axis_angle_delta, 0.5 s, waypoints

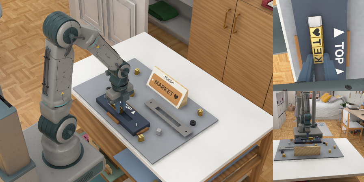R 366 -8 50, 0 0 -100, 100 -10 0, 17. Camera -438 -921 1218, 53 54 -66, 71 -70 0

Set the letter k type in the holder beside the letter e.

position: 0.0 0.1 0.0; gripper: 2.8
